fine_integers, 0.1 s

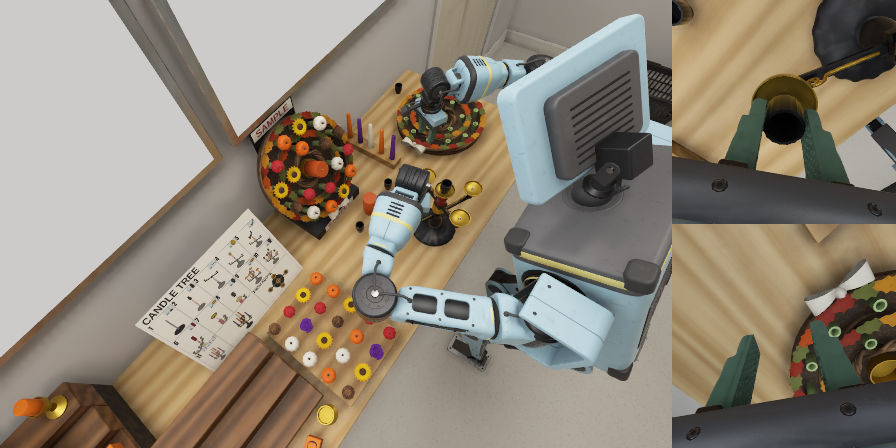R 569 -194 178, 0 1 -100, 90 -44 -1, 44. L 445 123 175, 0 0 -100, -87 -50 0, 30. Base. Camera 229 580 1113, 36 -30 -88, -78 -62 -11
56942,-19387,17834,-26566,-16644,8,4421,44459,12282,17525,-27171,15706,51,2986,0,0,0

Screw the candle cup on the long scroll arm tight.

56974,-19409,17811,-26564,-16641,11,4421,44487,12186,17525,-27170,15705,50,4286,0,15,0
